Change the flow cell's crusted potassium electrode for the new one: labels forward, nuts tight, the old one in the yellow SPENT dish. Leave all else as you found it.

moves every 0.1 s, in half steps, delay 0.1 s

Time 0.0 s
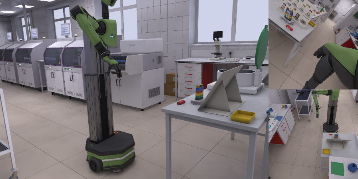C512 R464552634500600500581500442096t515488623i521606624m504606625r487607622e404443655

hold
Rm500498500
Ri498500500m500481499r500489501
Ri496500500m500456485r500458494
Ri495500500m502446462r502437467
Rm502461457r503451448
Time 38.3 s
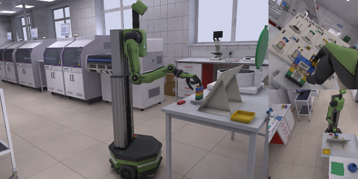C512 R610580641540590482575456450031t515517624i513583625m506543574r490540566e504568679

R474500529i502493500
R467500508i501491500
R466500484500504502500i500491500
R478502465498506502500i498494499
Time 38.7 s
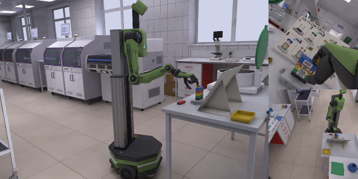C512 R605579645541590482575456451026t515517624i517574625m506543574r490540566e498569680

R493504457500506502500i498499500
R516500464500506502500i499502500
R531498477i499505501
R534498502500498500500i499506501
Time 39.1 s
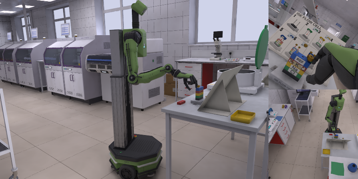C512 R605580638539590481574457449024t515517624i515570625m506543574r490540566e498567676

R528498521500496498500i499507501
R520498533502494496500i501504500
R508498537500494498500
R490498537i502495500
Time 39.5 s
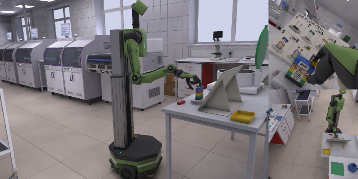C512 R611580641541590482575456450031t515517624i513582626m506543574r490540566e504568679

R472498531500496500500i502493500
R467500508500500500500i501493499
R468502484500504500500
R482502468500506502500i499500500
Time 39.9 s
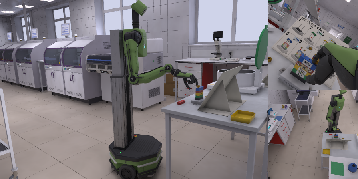C512 R605580644541590482575456451026t515517624i516573625m506543574r490540566e498569680

R498502464498506502500i498503501
R520500470
R535500480i499506501
R539498493
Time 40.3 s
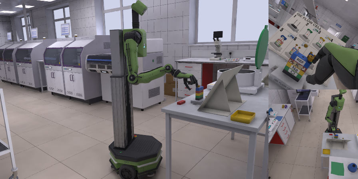C512 R606580638540590480574456449027t515517624i514575625m506543574r490540566e498567676

R536498504500498500500i501502500
R521498507i500500499
Ri500499499
hold
